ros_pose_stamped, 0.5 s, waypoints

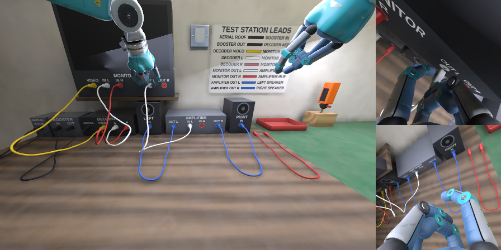R 492 -227 1083, 60 26 -76, -69 -30 -65, 0, tips 0 18 96, 15 0 123, 0 -16 67, -15 0 123. L 665 149 1041, 62 2 -78, 78 2 62, 0, tips 0 -17 96, 16 0 123, 0 16 68, -16 0 123. Base. Head 0 20. Camera 170 0 1060, 94 0 -35, 0 -100 0
right_pose: {position: {x: 0.4921, y: -0.2272, z: 1.0829}, orientation: {x: -0.784, y: 0.514, z: -0.189, w: 0.293}}
right_gripper: {position: 0.0000}
right_thumb: {thumb_x: 0.0000, thumb_y: 0.0178, thumb_z: 0.0960}
right_index: {index_x: 0.0151, index_y: 0.0000, index_z: 0.1227}
right_middle: {middle_x: 0.0000, middle_y: -0.0164, middle_z: 0.0674}
right_ring: {ring_x: -0.0154, ring_y: 0.0000, ring_z: 0.1231}
left_pose: {position: {x: 0.6646, y: 0.1491, z: 1.0412}, orientation: {x: 0.657, y: 0.678, z: 0.238, w: 0.228}}
left_gripper: {position: 0.0000}
left_thumb: {thumb_x: 0.0000, thumb_y: -0.0175, thumb_z: 0.0956}
left_index: {index_x: 0.0158, index_y: 0.0000, index_z: 0.1232}
left_middle: {middle_x: 0.0000, middle_y: 0.0163, middle_z: 0.0678}
left_ring: {ring_x: -0.0155, ring_y: 0.0000, ring_z: 0.1232}
base: {forward: 0.0000, left: 0.0000, turn_left: 0.000}
head: {pan: 0.002, tilt: 0.352}

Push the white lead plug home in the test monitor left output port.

right_thumb: {thumb_x: 0.0000, thumb_y: 0.0237, thumb_z: 0.0853}
right_index: {index_x: 0.0146, index_y: 0.0000, index_z: 0.1219}
right_middle: {middle_x: 0.0000, middle_y: -0.0172, middle_z: 0.0776}
right_ring: {ring_x: -0.0147, ring_y: 0.0000, ring_z: 0.1222}
left_pose: {position: {x: 0.6458, y: 0.1477, z: 1.0364}, orientation: {x: 0.648, y: 0.680, z: 0.250, w: 0.236}}
left_thumb: {thumb_x: 0.0000, thumb_y: -0.0232, thumb_z: 0.0850}
left_index: {index_x: 0.0154, index_y: 0.0000, index_z: 0.1232}
left_middle: {middle_x: 0.0000, middle_y: 0.0167, middle_z: 0.0772}
left_ring: {ring_x: -0.0150, ring_y: 0.0000, ring_z: 0.1232}
base: {forward: 0.0001, left: 0.0000, turn_left: 0.000}
